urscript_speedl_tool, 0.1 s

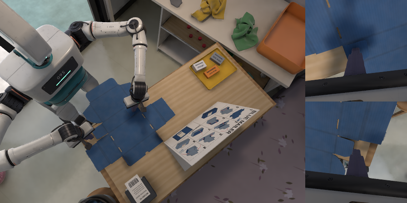R -283 1044 128, 9 99 6, -74 10 -67, 0. L -62 1082 295, -16 98 -12, -86 -19 -47, 0. Base. Camera 1113, 4 95 30, 100 -5 0

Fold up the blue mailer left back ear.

speedl(in_tool([0.006, 0.025, 0.122, 0.49, 0.14, -0.42]), a=5) # right
rq_move(255) # right
speedl(in_tool([0.000, 0.000, 0.000, 0.00, 0.00, 0.00]), a=5) # left
rq_move(255) # left
set_base([0.000, 0.000, 0.00])
